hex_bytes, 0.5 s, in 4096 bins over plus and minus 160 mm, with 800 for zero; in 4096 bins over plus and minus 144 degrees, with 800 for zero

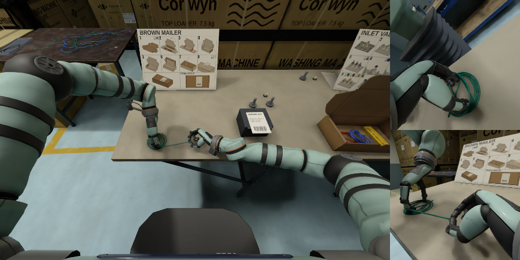R -27 513 322, -79 60 -6, -24 -22 95, 0, tips 15 32 90, 16 42 92, 5 37 56. L -175 523 338, 0 100 0, -26 -1 96, 39, tips 12 -13 105, 18 -65 106, 3 -65 105. Base. Head 0 49. Camera 1415, 0 80 60, 100 0 0

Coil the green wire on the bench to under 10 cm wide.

88885C8DE7EF802803FFF7FF7FE7FF8008008008008008008058057FC8017FF96D744810803800800800800800800800800800800800800
